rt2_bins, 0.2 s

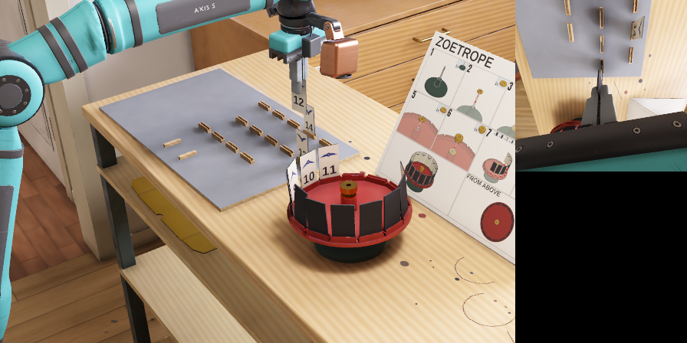R 786 55 185, -2 5 -100, 93 37 0, 1. Camera 178 -1332 888, 30 81 -51, 92 -39 -8

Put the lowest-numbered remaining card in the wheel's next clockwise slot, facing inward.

0 134 85 135 138 133 172 255
